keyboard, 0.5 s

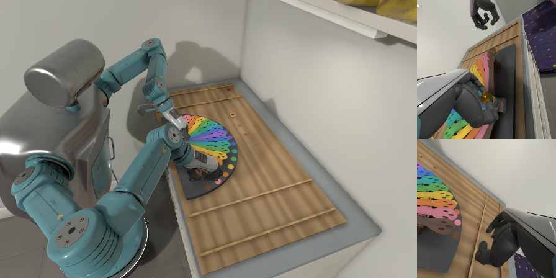R -5 596 464, 0 100 0, 100 0 6, 13, tips 17 27 107, 17 67 108, 6 43 74. L -116 645 712, 0 100 1, -87 -1 49, 11, tips 19 -28 106, 18 -64 108, 7 -44 68. Base. Camera 719, 1 67 74, 100 -1 0

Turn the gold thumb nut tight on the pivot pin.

L> d1 s3 e46 x11 middle 0 0 -3
